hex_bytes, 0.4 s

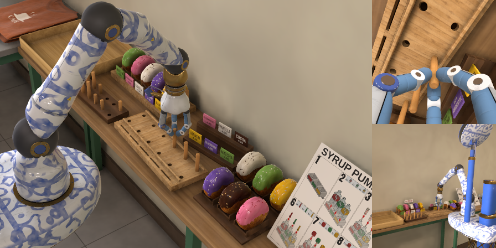R -1 1081 1367, 1 100 0, 84 0 55, 8, tips 0 -11 146, 10 6 146, -11 6 146. Base. Camera 1170, 2 61 79, 100 -3 0

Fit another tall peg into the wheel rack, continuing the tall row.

8077FE85A800800800FFF80080080080C80480D800800800800800800
